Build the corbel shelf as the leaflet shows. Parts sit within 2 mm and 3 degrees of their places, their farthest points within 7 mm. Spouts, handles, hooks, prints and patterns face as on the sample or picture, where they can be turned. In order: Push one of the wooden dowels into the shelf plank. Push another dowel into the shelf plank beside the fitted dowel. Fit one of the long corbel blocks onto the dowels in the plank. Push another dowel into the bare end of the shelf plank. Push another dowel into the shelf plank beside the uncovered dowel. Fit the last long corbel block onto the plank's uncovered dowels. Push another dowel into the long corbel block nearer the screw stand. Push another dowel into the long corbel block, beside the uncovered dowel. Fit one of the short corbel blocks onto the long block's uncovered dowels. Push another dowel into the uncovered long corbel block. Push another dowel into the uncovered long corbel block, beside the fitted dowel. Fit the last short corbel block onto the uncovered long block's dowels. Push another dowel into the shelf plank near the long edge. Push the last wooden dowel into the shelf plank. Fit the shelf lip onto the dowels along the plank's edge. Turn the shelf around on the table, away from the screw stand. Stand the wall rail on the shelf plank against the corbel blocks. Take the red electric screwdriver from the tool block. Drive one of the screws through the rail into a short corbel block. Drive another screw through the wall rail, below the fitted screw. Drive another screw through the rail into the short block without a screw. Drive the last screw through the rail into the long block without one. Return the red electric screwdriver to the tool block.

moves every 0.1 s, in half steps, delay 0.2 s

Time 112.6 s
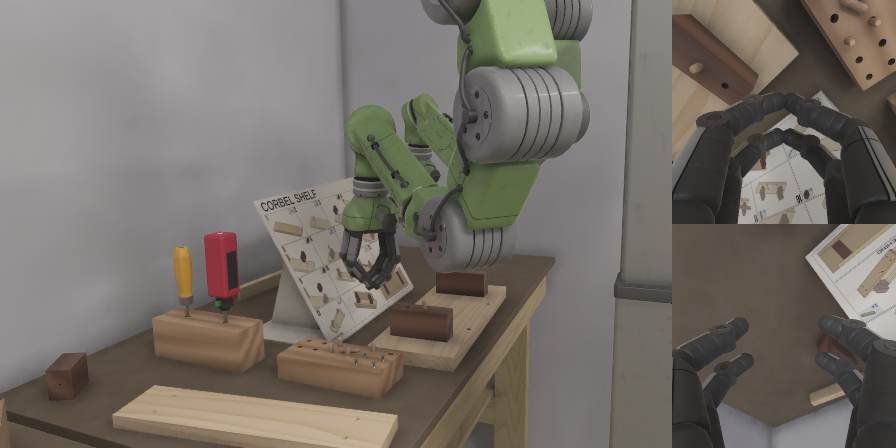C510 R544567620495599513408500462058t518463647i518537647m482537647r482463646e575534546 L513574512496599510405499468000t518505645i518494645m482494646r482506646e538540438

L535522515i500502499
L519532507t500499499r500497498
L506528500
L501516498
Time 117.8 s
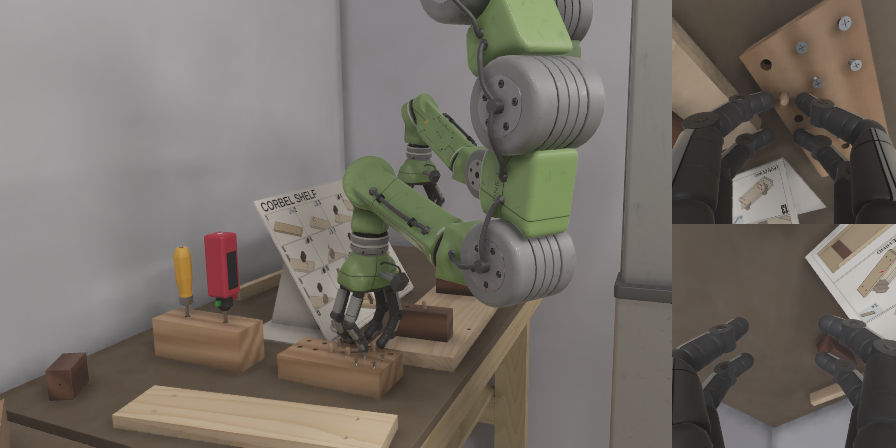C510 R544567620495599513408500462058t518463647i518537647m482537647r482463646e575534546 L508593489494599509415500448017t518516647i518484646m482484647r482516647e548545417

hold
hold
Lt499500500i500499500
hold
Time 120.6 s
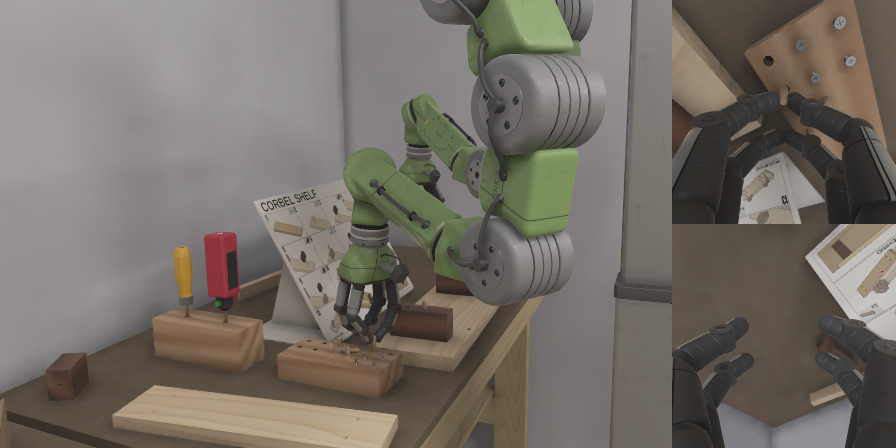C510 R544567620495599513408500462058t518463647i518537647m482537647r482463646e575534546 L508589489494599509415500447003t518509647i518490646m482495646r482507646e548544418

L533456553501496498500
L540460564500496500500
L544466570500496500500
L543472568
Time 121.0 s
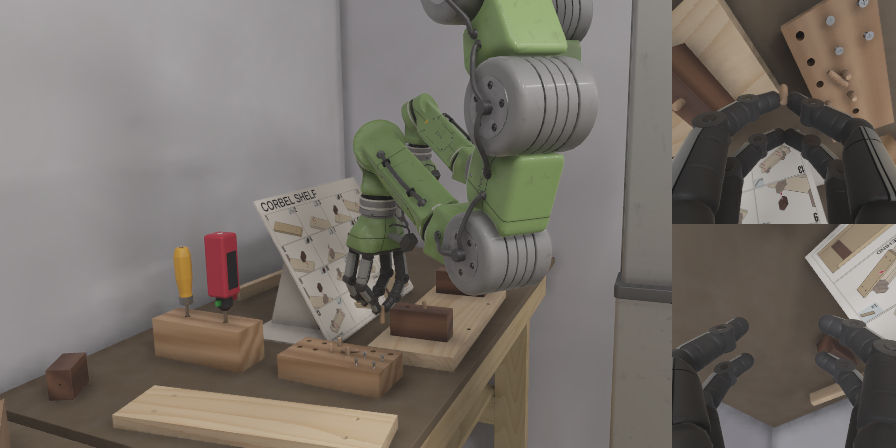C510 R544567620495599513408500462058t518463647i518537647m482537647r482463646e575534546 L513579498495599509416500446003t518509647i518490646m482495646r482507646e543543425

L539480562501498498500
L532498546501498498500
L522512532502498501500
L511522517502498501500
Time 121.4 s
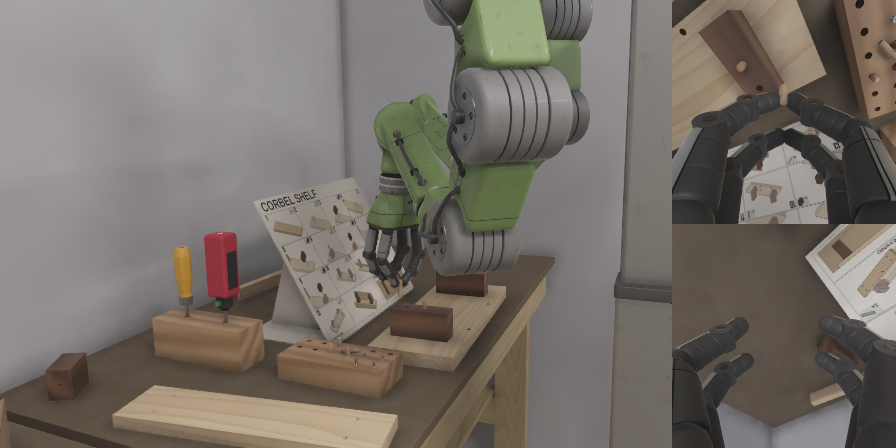C510 R544567620495599513408500462058t518463647i518537647m482537647r482463646e575534546 L522573513494600508417500444003t518508647i518490646m482495646r482507646e539541438

L504526506
L503520499
L501512496
hold
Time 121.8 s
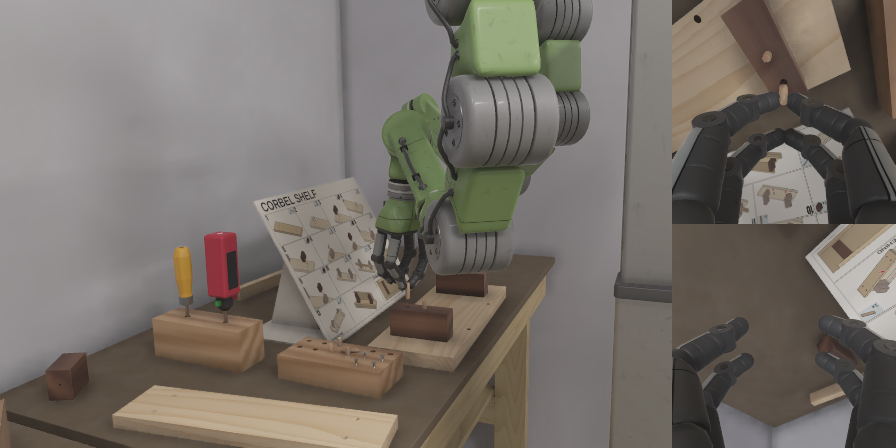C510 R544567620495599513408500462058t518463647i518537647m482537647r482463646e575534546 L525577518494599508418500443003t518508647i518490646m482495646r482507646e539543441

hold
hold
L498502499
L496506500
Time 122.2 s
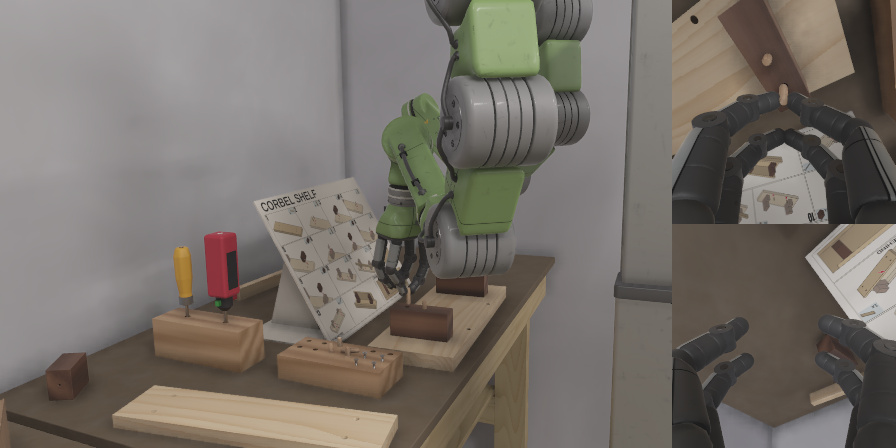C510 R544567620495599513408500462058t518463647i518537647m482537647r482463646e575534546 L525579518494599508418500443003t518508647i518490646m482495646r482507646e539544441

L497504501
hold
L501502498
L501504496
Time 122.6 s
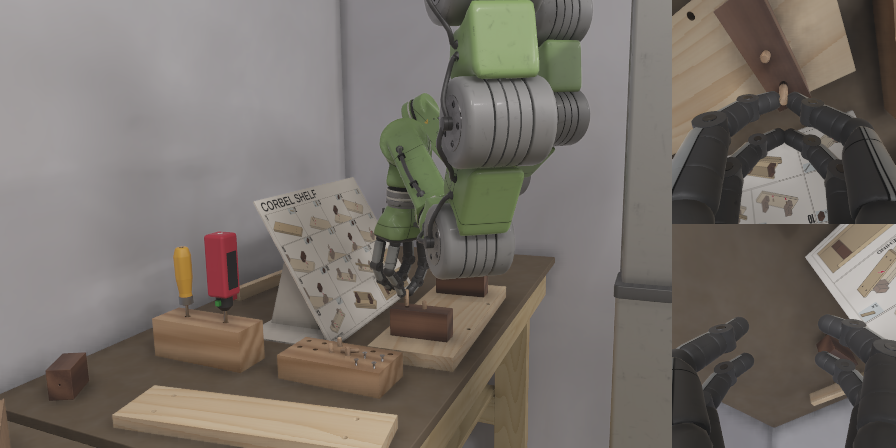C510 R544567620495599513408500462058t518463647i518537647m482537647r482463646e575534546 L524580518494599509418500443003t518508647i518490646m482495646r482507646e539544441

L501504496
L501504496
L501502498
hold
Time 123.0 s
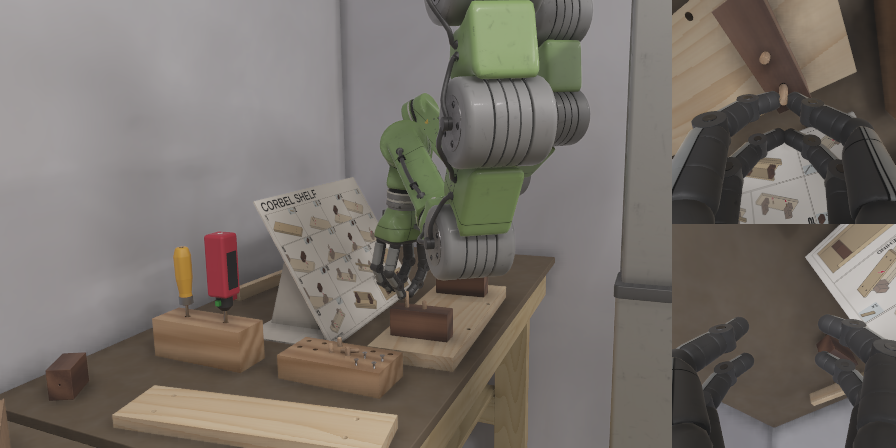C510 R544567620495599513408500462058t518463647i518537647m482537647r482463646e575534546 L524581518494599508418500443003t518508647i518490646m482495646r482507646e539544441

hold
L501504498t500486493i500520490m500519490r500481490
L501508498t500483491i500524487m500523486r500477487
L501508496t500494497i500508496m500508496r500492496
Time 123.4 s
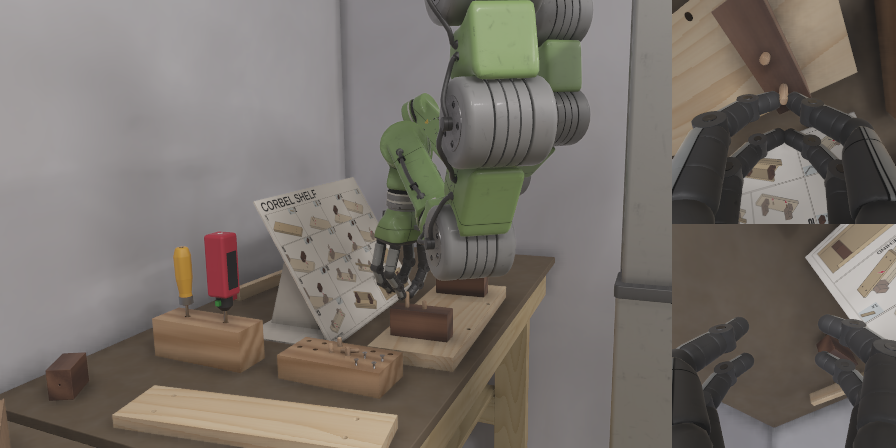C510 R544567620495599513408500462058t518463647i518537647m482537647r482463646e575534546 L524581518494599509418500443003t518508647i518490646m482495646r482507646e539544441

Lt500501500i500499500m500499500r500501500
L504492495t500509502i500490502m500493500r500506500
L504482495t500509501i500491502m500491500r500507500
L501480496t500506501i500495502r500506501
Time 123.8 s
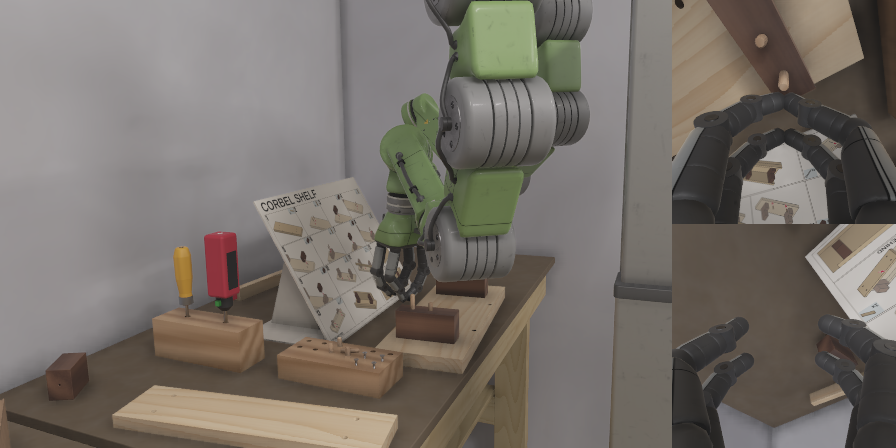C510 R544567620495599513408500462058t518463647i518537647m482537647r482463646e575534546 L524583518494599508418500443000t518507645i518492645m482494646r482507646e539545440

L501482498i500498501m500495501r500504501
L501488498
hold
hold
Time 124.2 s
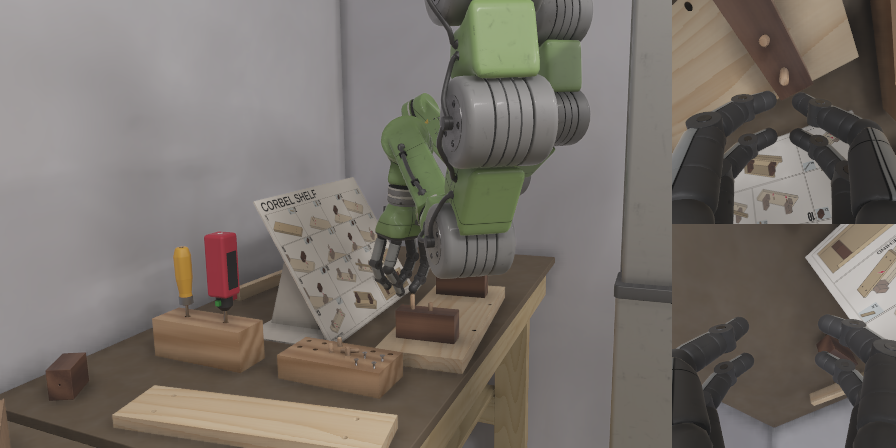C510 R544567620495599513408500462058t518463647i518537647m482537647r482463646e575534546 L525579518494599509418500443013t518514647i518486647m482486646r482514646e539544441

L501500498t500497500i500503500m500503500r500497500
Lt500495500i500505500m500505500r500495500
Lt500495500i500505500m500505500
Lt500495500i500506500m500505500r500495500
Lt500495500i500506500m500505500r500495500
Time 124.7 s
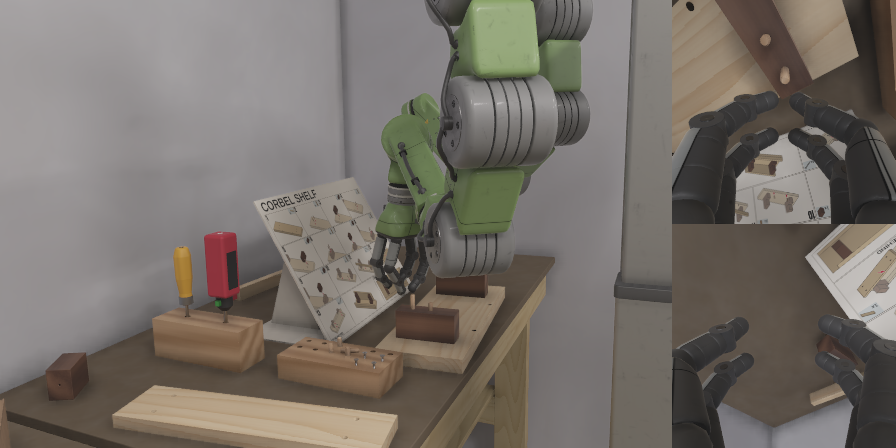C510 R544567620495599513408500462058t518463647i518537647m482537647r482463646e575534546 L525579518494599509418500443006t518511647i518488647m482489647r482511647e539543441

Lt500495500i500506500m500505500r500495500
L501500498t500493497i500510496m500510496r500490496
L501508498t501475485i500535476m500535477r500466477
L501518496t501479488i500530481m500529482r500471482
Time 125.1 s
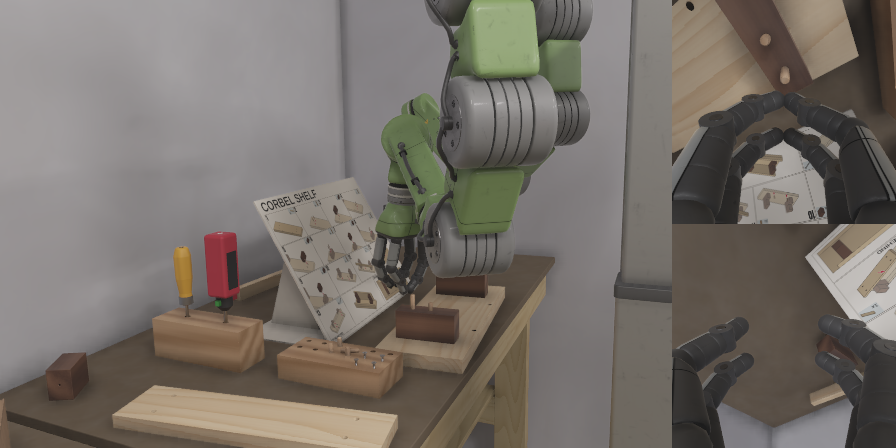C510 R544567620495599513408500462058t518463647i518537647m482537647r482463646e575534546 L525579518494599509418500443000t518506647i518493648m482493647r482507647e539543441

L501520496t500486493i500521489m500520490r500480490
L501520498t500495497i500510496m500509496r500491496
L501518498t500498499i500504498m500503498r500497498
L501518496t500499499
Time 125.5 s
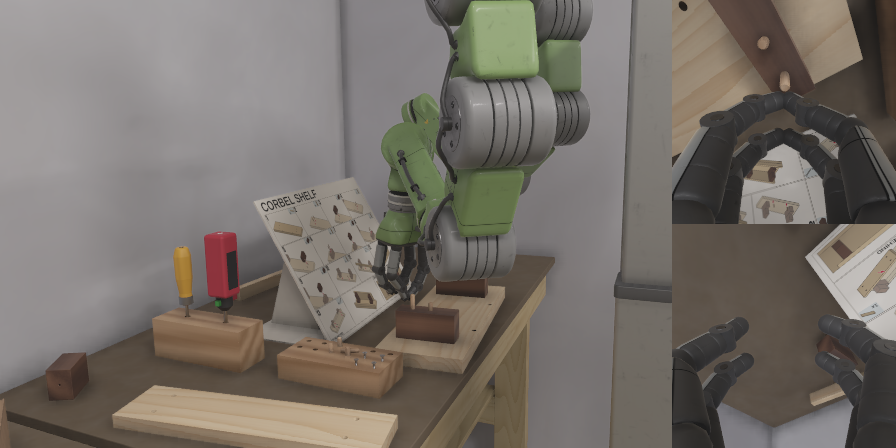C510 R544567620495599513408500462058t518463647i518537647m482537647r482463646e575534546 L525582518494599509418500443000t518504646i518494647m482495646r482505646e539544440

L501510496t500498498i500504498
Lt500488493i500518490m500518490r500482490
Lt500468477i500543464m500543464r500457464
Lt500455456i500553431m500553432r500446432
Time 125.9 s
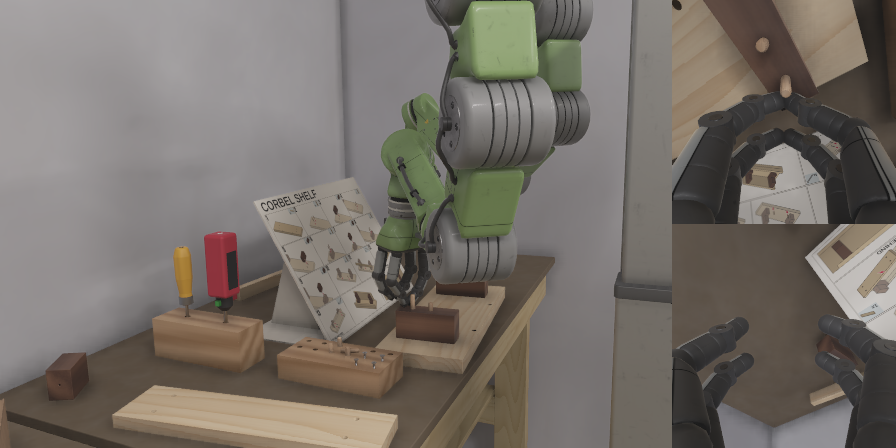C510 R544567620495599513408500462058t518463647i518537647m482537647r482463646e575534546 L525585518494599509418500443000t518506646i518494646m482494646r482506646e540545440

Lt500454452i500553425m500553426r500447426
L499500497t500464469i500549449m500548450r500452450
L501494498t500490493i500522486m500521487r500479487
L501480498t500512503i500493502m500491502r500509502
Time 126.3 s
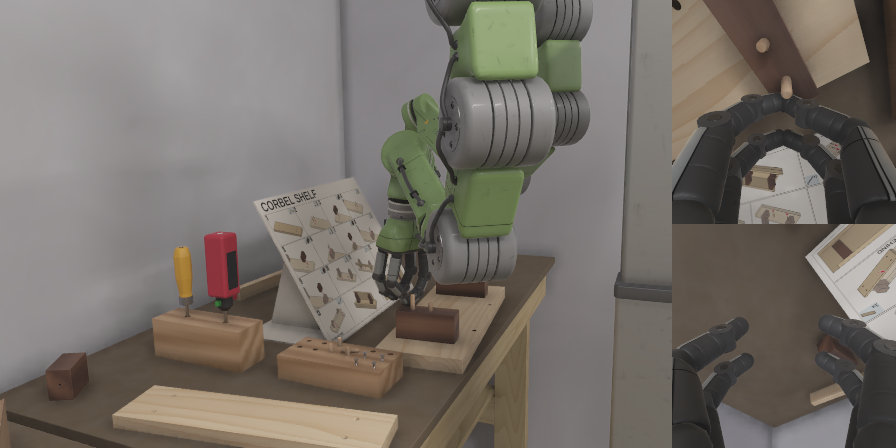C510 R544567620495599513408500462058t518463647i518537647m482537647r482463646e575534546 L525585518494599508418500443000t518502643i518494644m482496644r482504643e540545440

L501470496t500514504i500489503m500488503r500512503
L501480496i500489502m500489502
Lr500508502
L499498497
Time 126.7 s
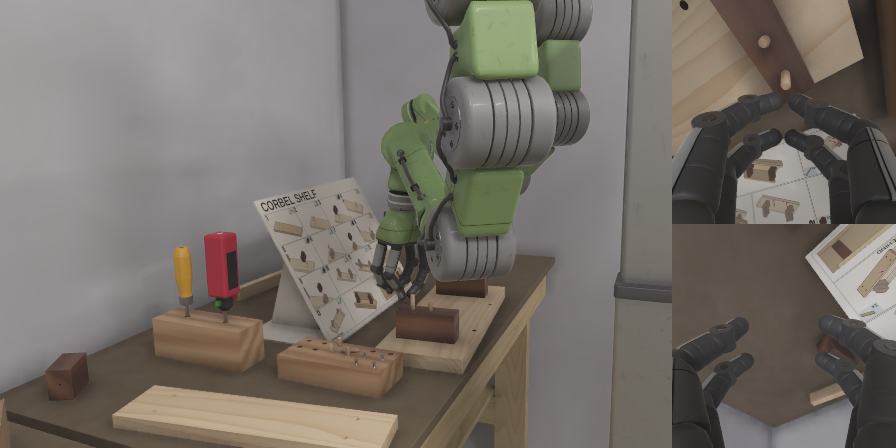C510 R544567620495599513408500462058t518463647i518537647m482537647r482463646e575534546 L525581518494599509418500443009t518513646i518489646m482488646r482511645e539544440

hold
hold
hold
L510498485t500497499i500502499m500503499r500497499
L518496475t500490496i500513495m500513495r500486495
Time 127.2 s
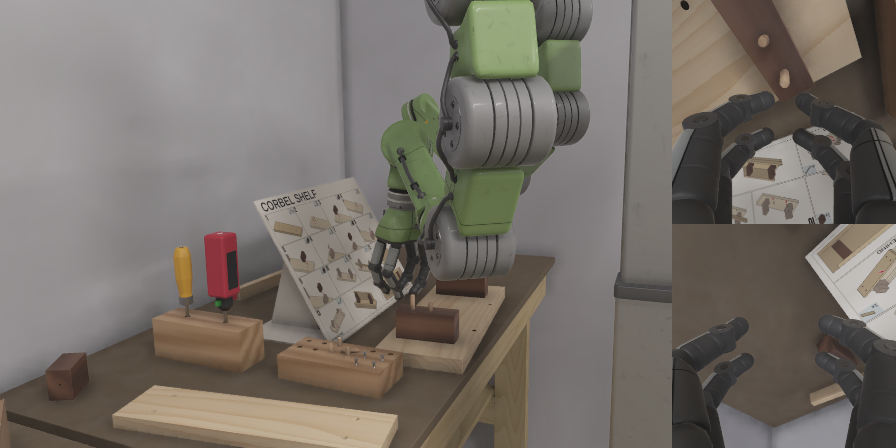C510 R544567620495599513408500462058t518463647i518537647m482537647r482463646e575534546 L524581518494599509418500443017t518517647i518484646m482484647r482516647e539544441

L513490482t500497499i500503499m500503499r500496499
L505486491t500491497i500513496m500513495r500487495
L501490496t500504502i500494503m500494503r500506503
hold
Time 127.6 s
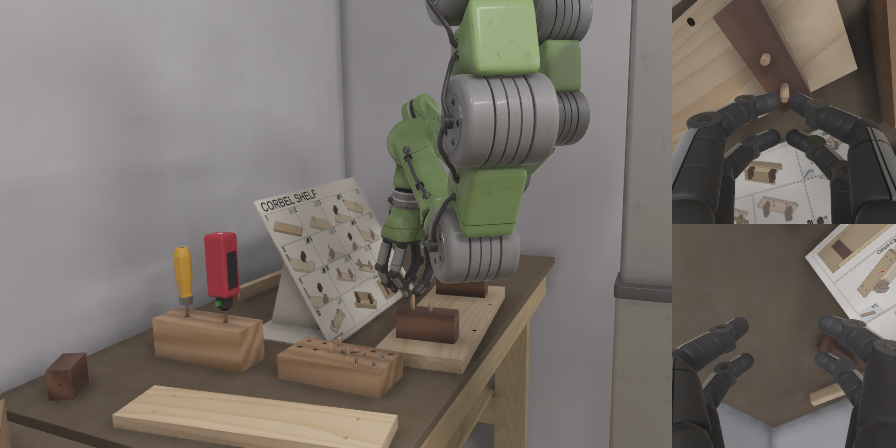C510 R544567620495599513408500462058t518463647i518537647m482537647r482463646e575534546 L527580515494599509418500443003t518510644i518491643m482491644r482508644e540544438

Lm500493503
Lt500499501i500500501m500500501r500499501
Lt500496500i500504500m500504500r500495500
Lt500495500i500504500
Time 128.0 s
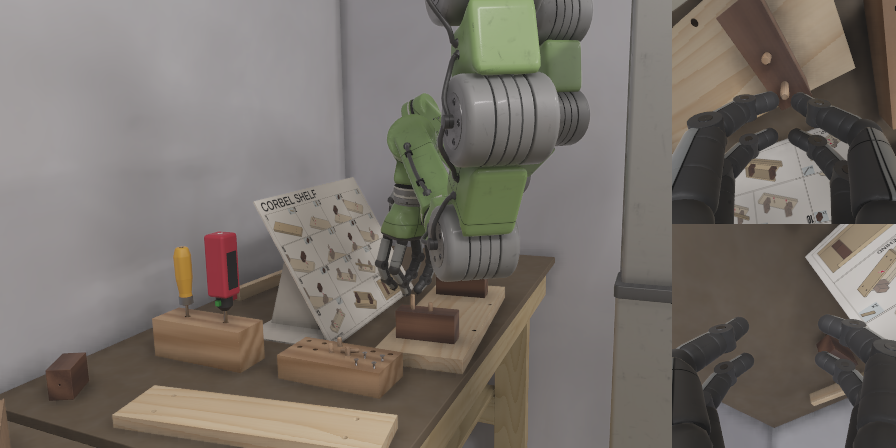C510 R544567620495599513408500462058t518463647i518537647m482537647r482463646e575534546 L527579515494599509418500443011t518513646i518487646m482487646r482513647e540544438

Lt500495500i500504500m500505500r500494500
Lt500496500i500504500m500505500r500495500
Lt500495500i500504500
L501500498i500504500m500504500
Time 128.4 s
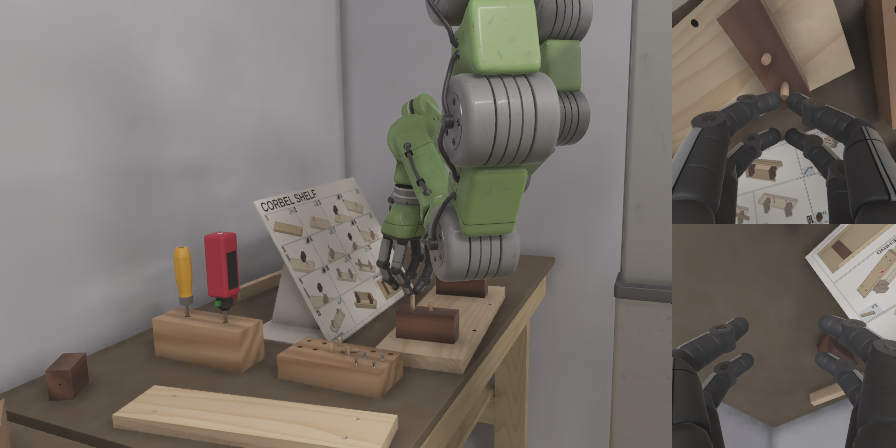C510 R544567620495599513408500462058t518463647i518537647m482537647r482463646e575534546 L527579515494599509418500443003t518509646i518490646m482490646r482508647e540544438

L501508498t500494497i500509496m500510496r500489495
L501518498t500496498i500506497m500507497r500492497
L501522498t500489495i500515493m500516492r500482492
L501524496t500494498i500508497m500509496r500489496
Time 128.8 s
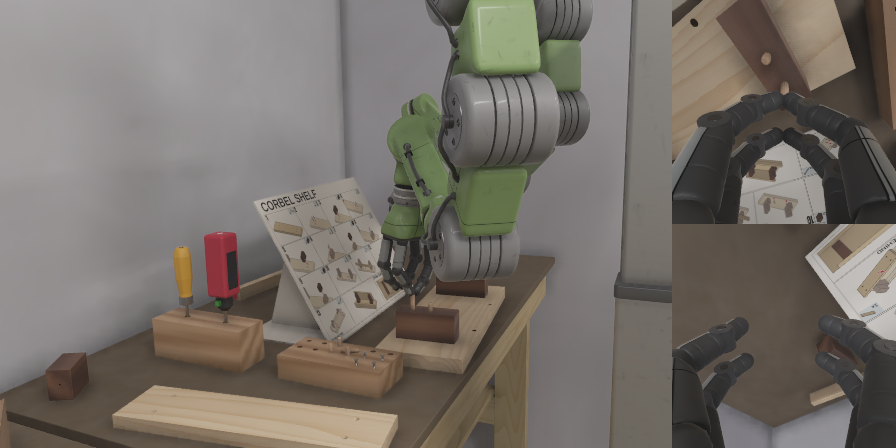C510 R544567620495599513408500462058t518463647i518537647m482537647r482463646e575534546 L527579515494599509418500443000t518505647i518493647m482493647r482506647e540544438

L501526496
L501528496r500490495
L501524496
hold
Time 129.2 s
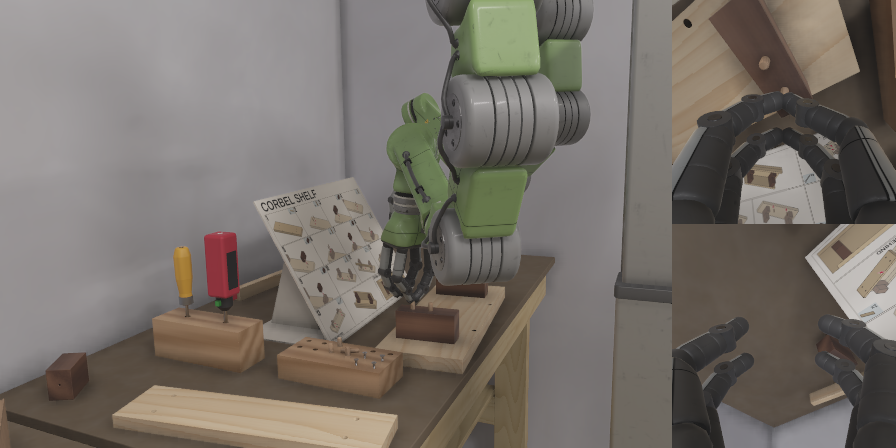C510 R544567620495599513408500462058t518463647i518537647m482537647r482463646e575534546 L527582515494599509418500443000t518504646i518493646m482493647r482505647e540545437

hold
L503500497t500497500i500507498m500507497r500492497
L501478496t500499500i500502499m500503499r500497499
L501464498t500501500i500499500m500499500r500501500
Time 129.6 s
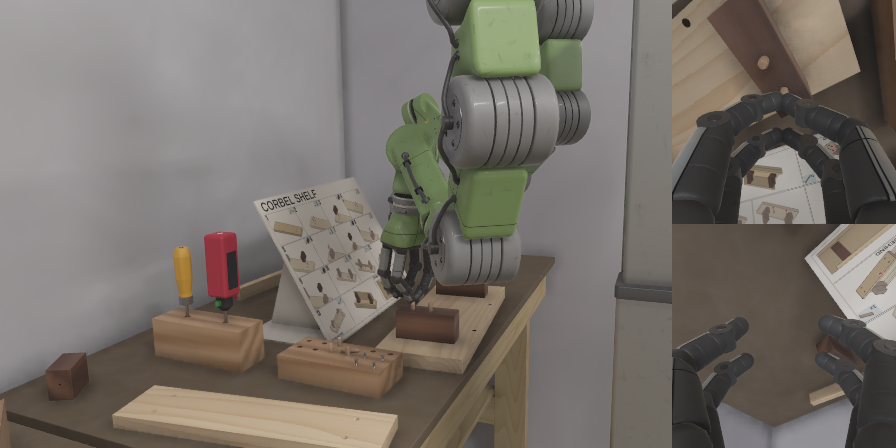C510 R544567620495599513408500462058t518463647i518537647m482537647r482463646e575534546 L527582515494599509418500443000t518503644i518493646m482493647r482505647e540545438

L496458494t500508500i500494500m500494500r500508500
L469460480499506504500t501514500i500489499m500489499r500513499
L436460465495514509500t501519501i500485499m500485499r500517499
L412472456492518514500t501520501i500482500m500482500r500519500
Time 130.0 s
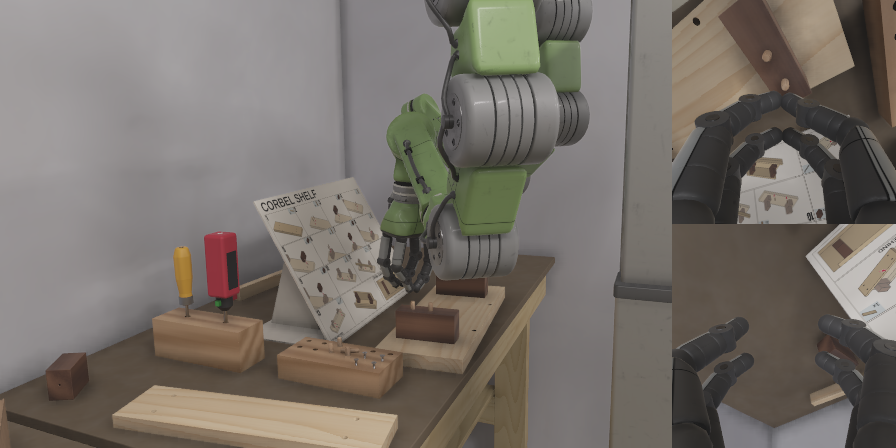C510 R544568620495599513408500462058t518463647i518537647m482537647r482463646e575534546 L527578515494599508418500443000t518504645i518491647m482492647r482506648e540543438

L398490453492520516500t500520501i500481500m500481500r500520500
L392500457492524516500t500514500i500485500m500484500r500516500
L390502462492526514500
Re500502500 L388502464495524513500e492486499
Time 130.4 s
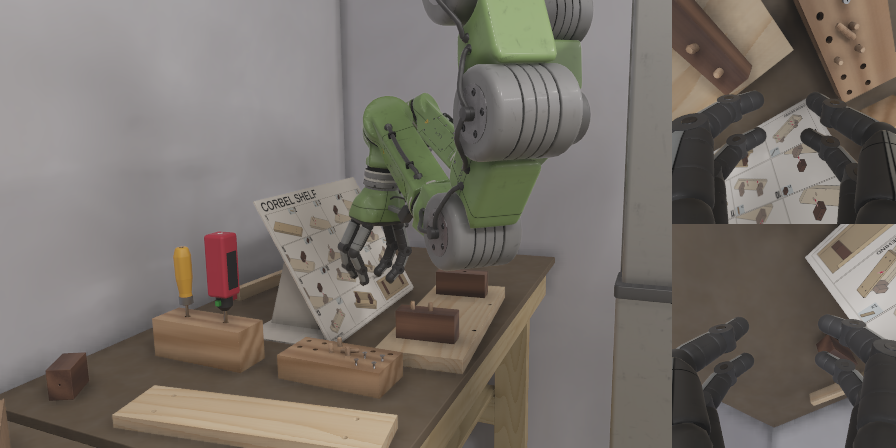C510 R544567620495599513408500462058t518463647i518537647m482537647r482463646e575534546 L509571506487599505412491454041t519529647i518472647m482473647r482527647e539539436

L388502464496520511500t500501500
L389502460495514507500
L391504454495508502500
L390504452496502500500
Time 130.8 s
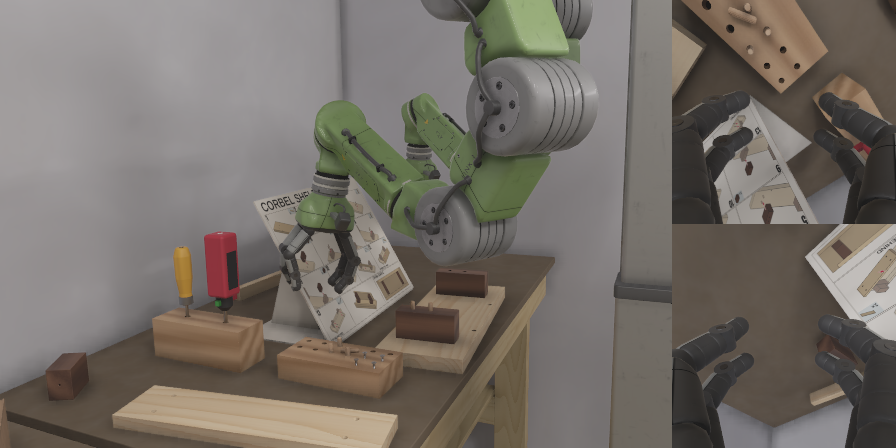C510 R544567620495599513408500462058t518463647i518537647m482537647r482463646e575534546 L485571499480598504406482470058t519537646i518463646m482463646r482537647e537537436

L390506452494500498500
L389508455494502498500
L389510460494504500500
L389512466495508502500
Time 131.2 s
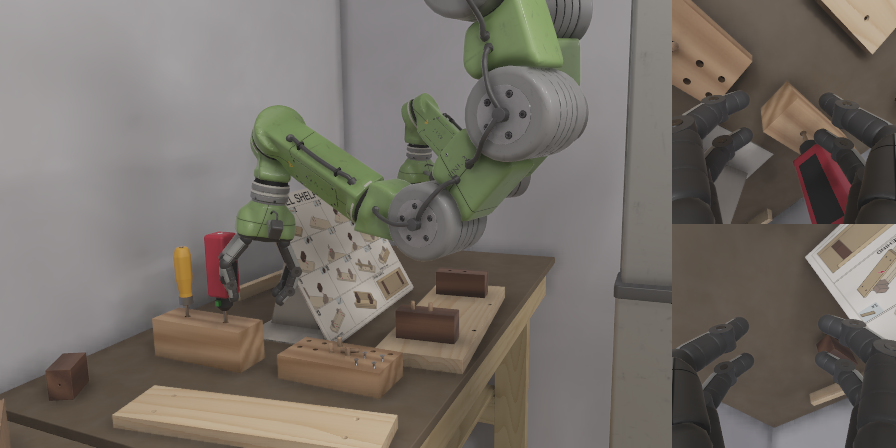C510 R544567620495599513408500462058t518463647i518537647m482537647r482463646e575534546 L464572490481598501405482474058t519537646i518463646m482463646r482537647e528536441

L386514474495514502500
L383514481494516504500
L383512487495518507500
L383508492498518510500
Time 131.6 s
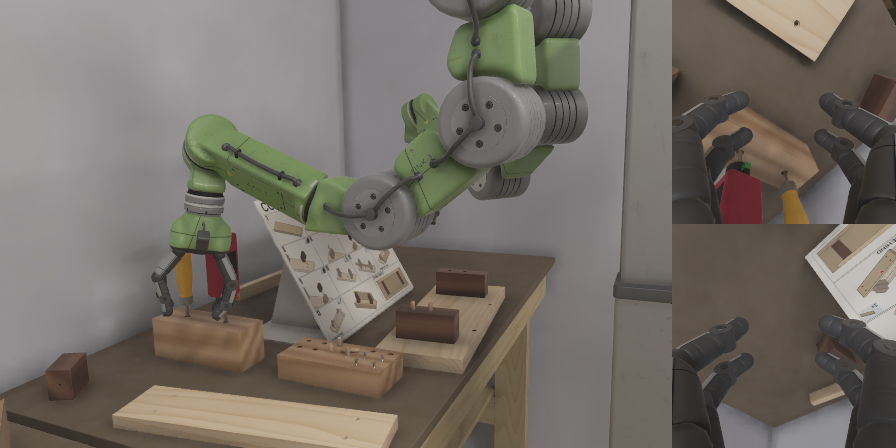C510 R544567620495599513408500462058t518463647i518537647m482537647r482463646e575534546 L437576482482598498403482482058t519537646i518463646m482463646r482537647e513533446

L384506496499514515500
L385504503500508522500
L391508506501504526500
L421524506502502522500
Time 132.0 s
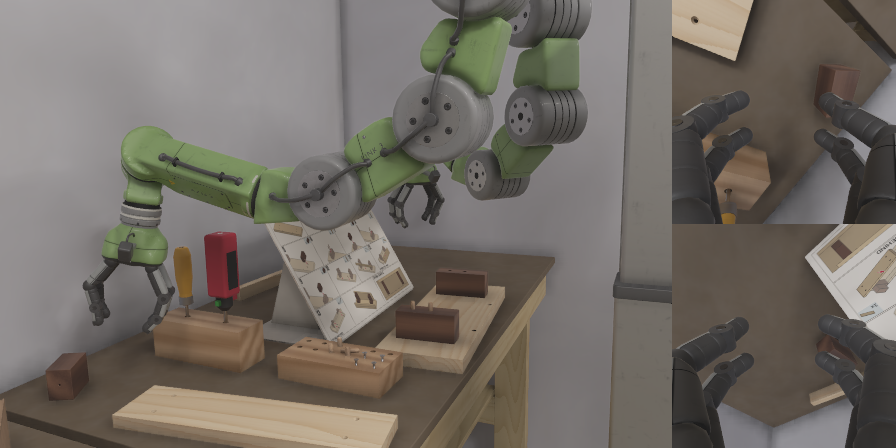C510 R544567620495599513408500462058t518463647i518537647m482537647r482463646e575534546 L411578480477597497403477494058t519537646i518463646m482463646r482537647e496526450

L453540506503500514500
L478536502
L492520499
L500508500
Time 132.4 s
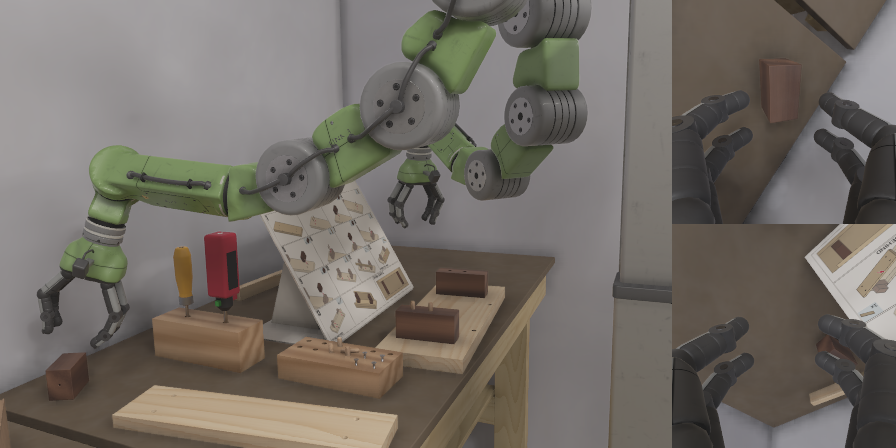C510 R544567620495599513408500462058t518463647i518537647m482537647r482463646e575534546 L393584481465594498407465496058t519537646i518463646m482463646r482537647e487522452

L503502499501500503500
hold
hold
L500502500
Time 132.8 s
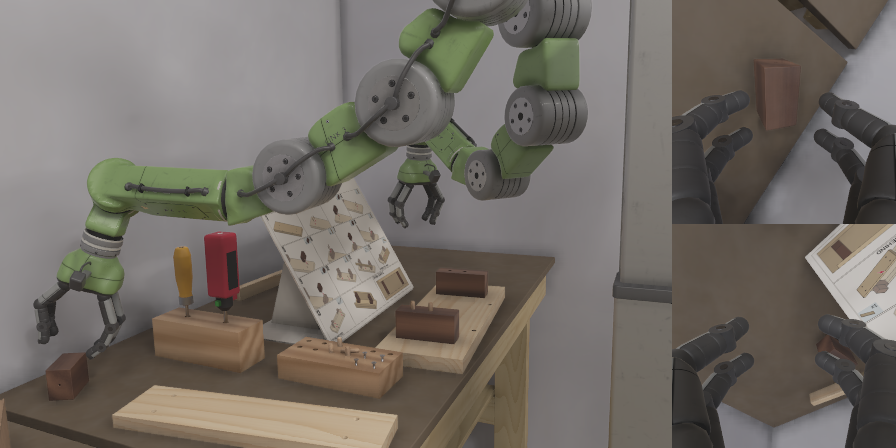C510 R544567620495599513408500462058t518463647i518537647m482537647r482463646e575534546 L392587481463593498407463495058t519537646i518463646m482463646r482537647e487522452

L498508499
L496514499
L496520499
L496526500
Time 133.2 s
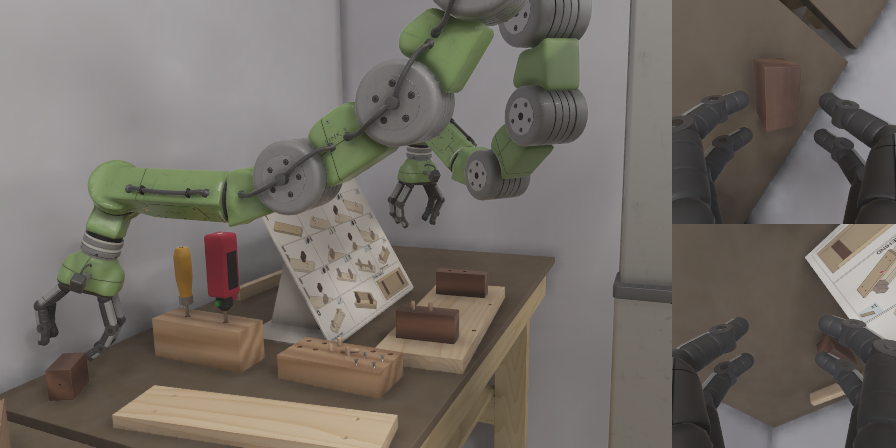C510 R544567620495599513408500462058t518463647i518537647m482537647r482463646e575534546 L392588481463593498407463495058t519537646i518463646m482463646r482537647e486522452

L494528500
L494526498
L497522497e490498503
L499514497
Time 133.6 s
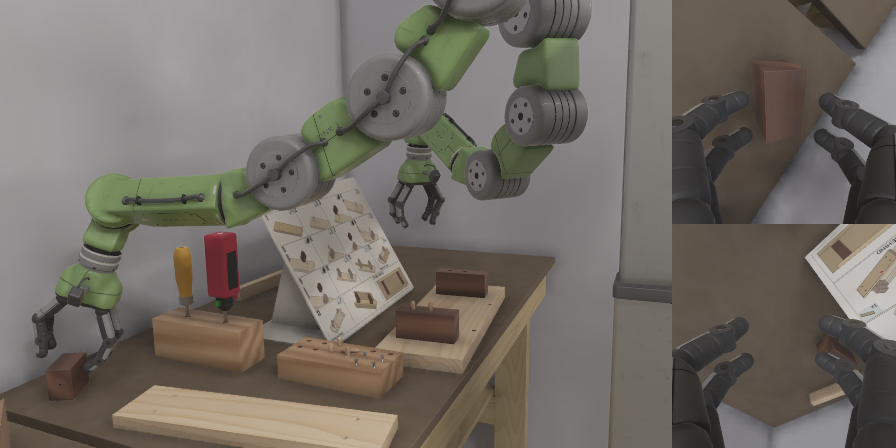C510 R544567620495599513408500462058t518463647i518537647m482537647r482463646e575534546 L390593481463593498407463495058t519537646i518463646m482463646r482537647e484520453

L501508498
hold
hold
hold
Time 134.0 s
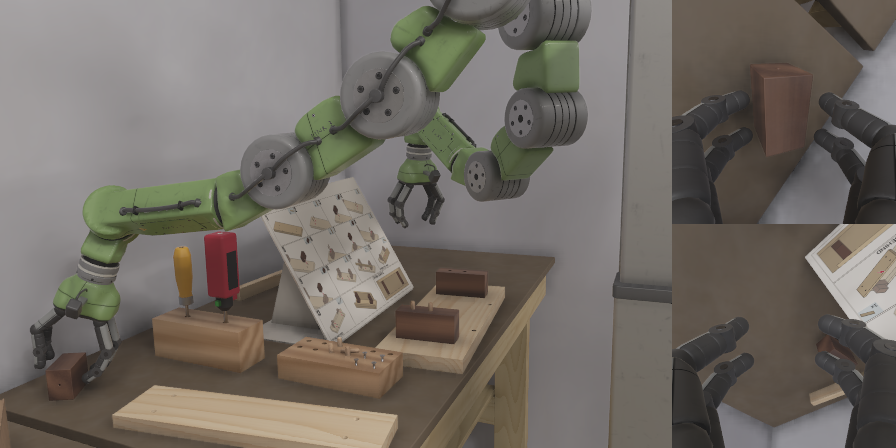C510 R544567620495599513408500462058t518463647i518537647m482537647r482463646e575535546 L389597481463593499407463495058t519537646i518463646m482463646r482537647e482520454

hold
Lt500497500i500503500m500503500r500497500
Lt500495500i500505500m500505500r500495500
hold
Lt500495500i500505500m500505500r500495500
Lt500495500i500505500m500505500r500495500
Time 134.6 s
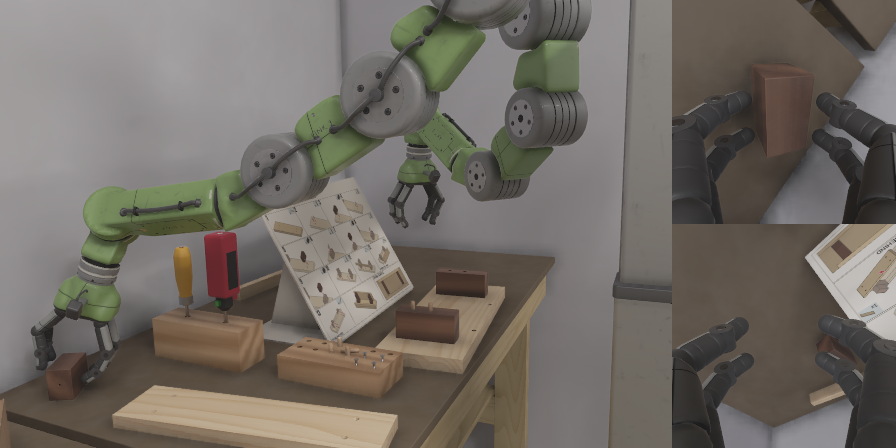C510 R544567620495599513408500462058t518463647i518537647m482537647r482463646e575535546 L389597481463593499407463495052t519533647i518466646m482466646r482534647e482520454

Lt500495500i500505500m500505500r500495500
Lt500495500i500505500m500505500r500495500
Lt500495500i500505500m500505500r500495500
Lt500501500i500499500m500505500r500495500
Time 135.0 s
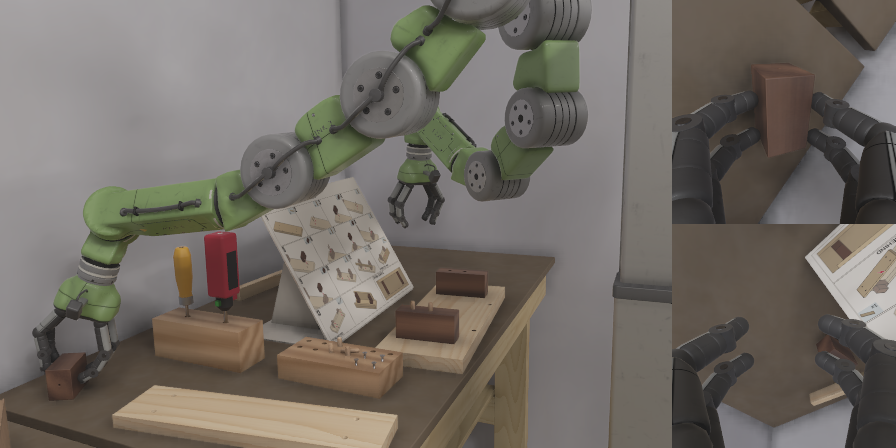C510 R544567620495599513408500462058t518463647i518537647m482537647r482463646e575535546 L389597481463593499407463495041t519528647i518471646m482471646r482529647e482520454

Lt500489496i500517495m500517495r500483494
Lt500466484i500547475m500546475r500454474
Lt500451466i500562447m500561446r500439445
Lt500450461i500562438m500562437r500438438
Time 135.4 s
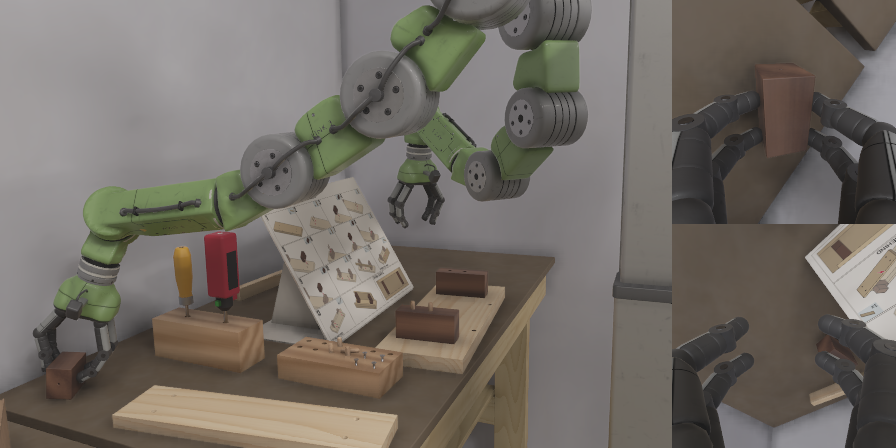C510 R544567620495599513408500462058t518463647i518537647m482537647r482463646e575535546 L389597481463593499407463495034t519525646i518474646m482475646r482525646e482520454

L503494499r500439441
L503488499t500453464i500563438m500563437r500440443
L501476498t499455467i500564438r500442447
L501466496t499456469i500565438m500565437r500443449
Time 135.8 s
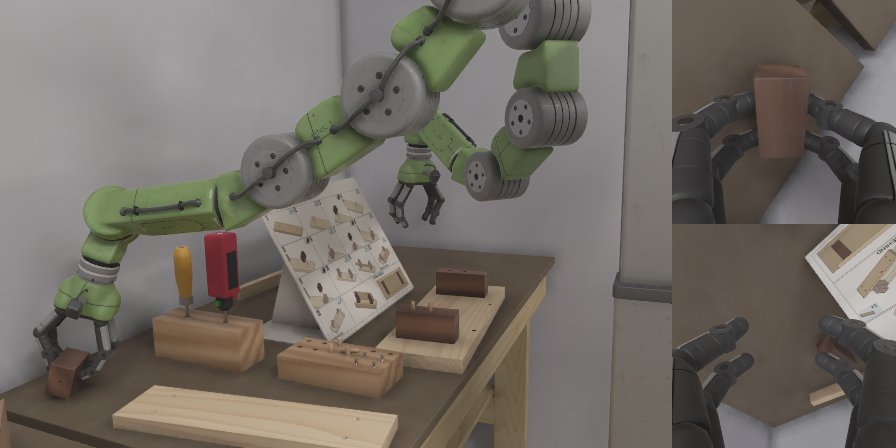C510 R544567620495599513408500462058t518463647i518537647m482537647r482463646e575535546 L389597481463593499407463495031t519520642i518473645m482473645r482520642e482520454

L501462496
L503466497
L503472499
L503484499
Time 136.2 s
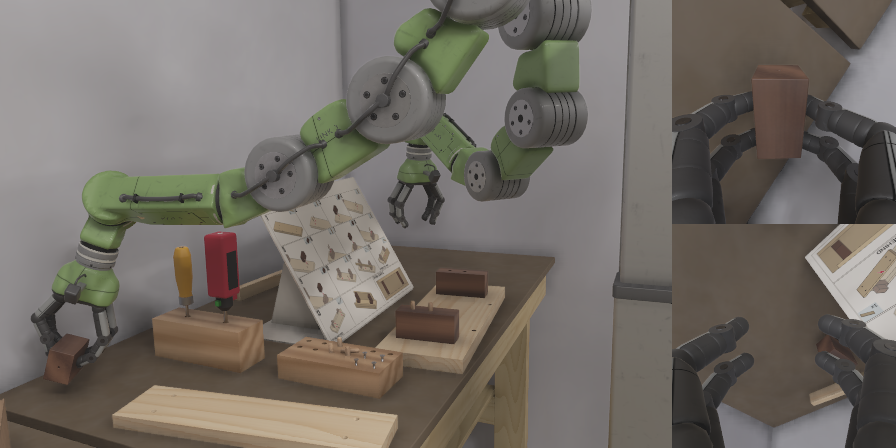C510 R544567620495599513408500462058t518463647i518537647m482537647r482463646e575535546 L389590481463593499407463495031t518519642i518473645m482472645r482519642e484521453

L500490500
Lt501456470i500565437m500565436r500443450
hold
hold
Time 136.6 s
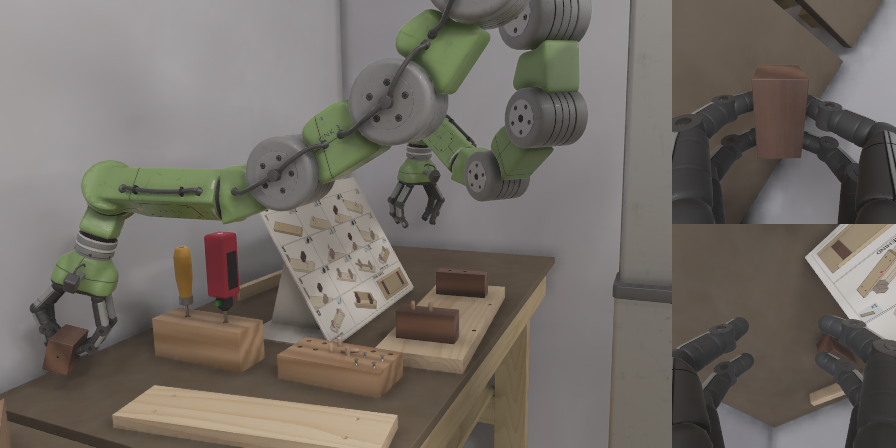C510 R544567620495599513408500462058t518463647i518537647m482537647r482463646e575535546 L389587481463593499407463495031t518519642i518473645m482472645r482519642e484521453

R503494499e499492502 L503494497
R503480499e500476500 L503480497e497480501
R501464498e500462500 L501464498e497464501
R501456496e497456501 L501454498e497454503
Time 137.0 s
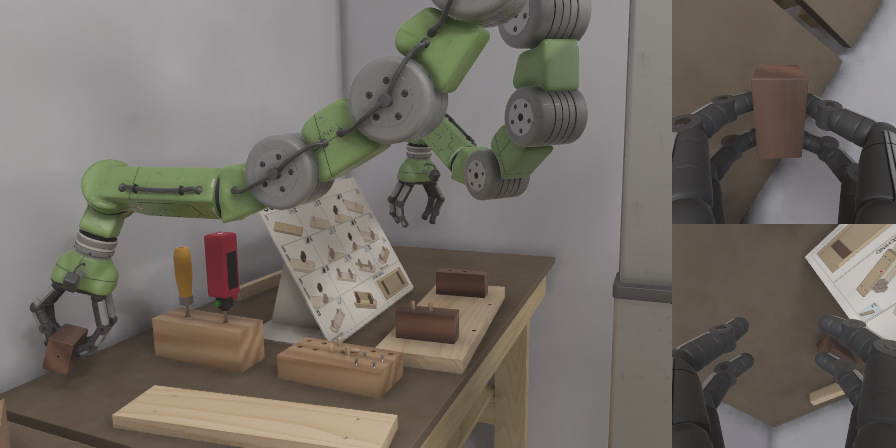C510 R544566620495599513408500462058t518463647i518537647m482537647r482463646e575534546 L390586481463593499407463495031t519519642i518472645m482473645r482519642e484520453

R501454496e497456501 L503454497e497450501
R503464499e499464502 L503464497t499457471i500564437m500564436r500443452e497460501
R503480499e499480502 L503480499e497478503
Le497492503
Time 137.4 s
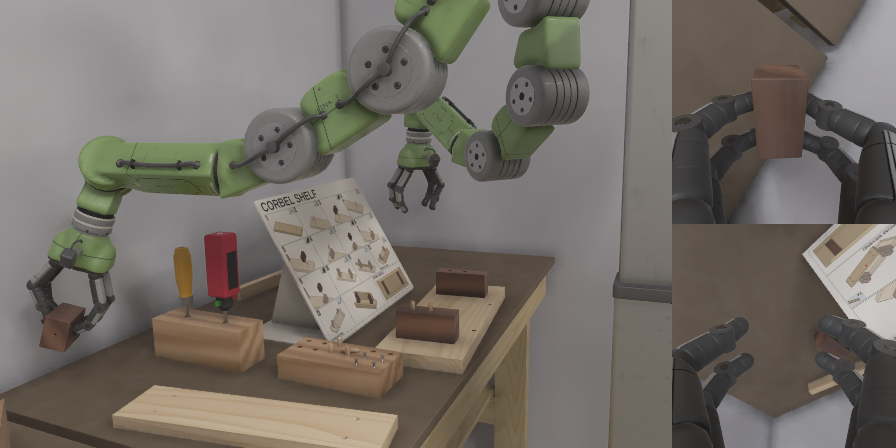C510 R544557620495599513408500462058t518463647i518537647m482537647r482463646e575525546 L389577481463593499407463495031t519519642i518472645m482473645r482519642e484512453

hold
hold
hold
L510490495503504499500
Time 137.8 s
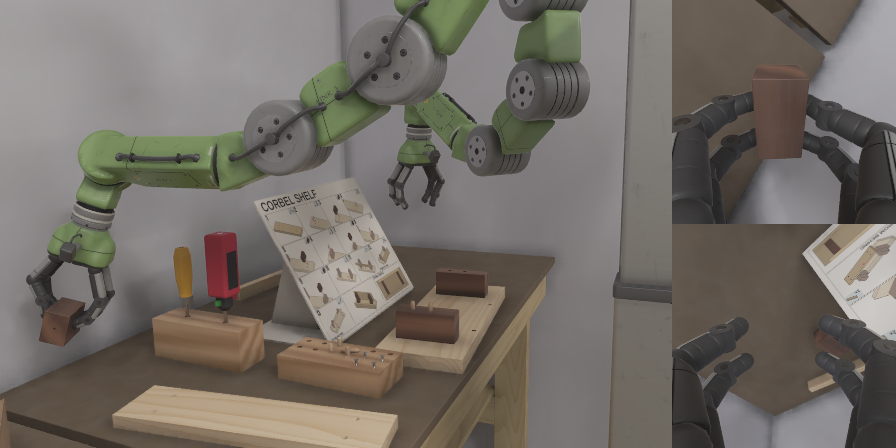C510 R544556620495599513408500462058t518463647i518537647m482537647r482463646e575523545 L389576482463593499407463495031t518519642i518473644m482473644r482519642e484510453

L524480494503510497500
L541468492504518495500
L560460489505528493500
L580460486504538491500
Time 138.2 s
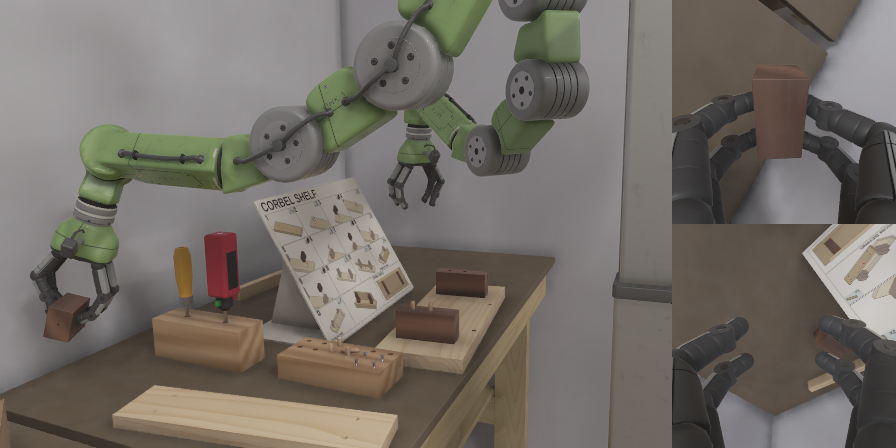C510 R544556620495599513408500462058t518463647i518537647m482537647r482463646e575523545 L391574481464593501407464498031t518519642i518473644m482473644r482519642e486512451

R501498498 L596464485501544487500
L602474485496546483500
L606484487493546485500i500564436r500443453
L607494489491544484500
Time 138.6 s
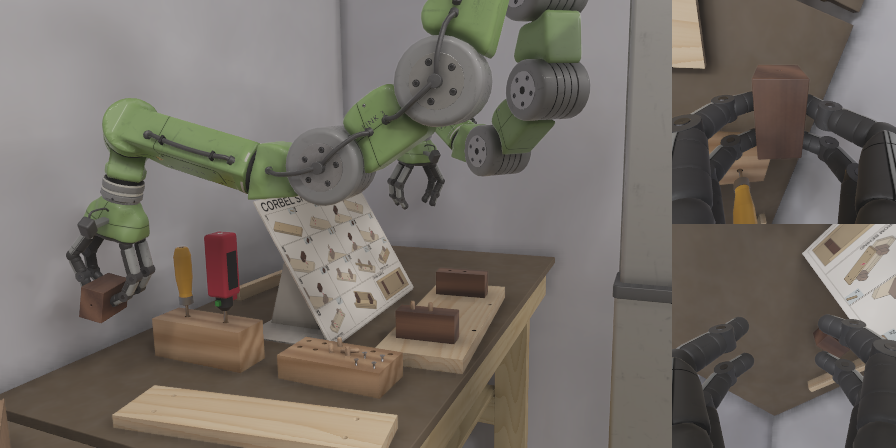C510 R544556620495599513408500462058t518463647i518537647m482537647r482463646e575523546 L411565479473596512408471526031t518519642i518473644m482473644r482519642e498519445

L608498492491542484500
L608502496491538484500
L609504501491538484500
L609506507490536486500
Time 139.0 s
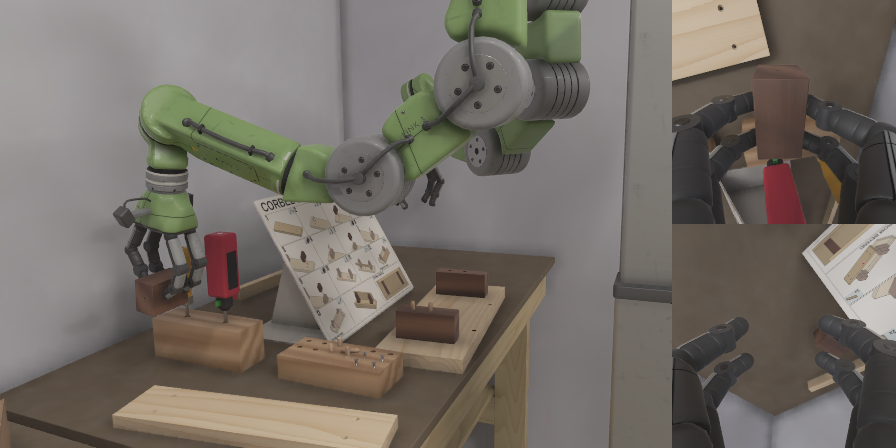C510 R544556620495599513408500462058t518463647i518537647m482537647r482463646e575523546 L434564477487598513418482555031t518519642i518473644m482473644r482519642e510522442

L607508511492534486500
L606510519494532489500t500457472m500564435r500443454
L606512525497532492500
L604514531498536495500
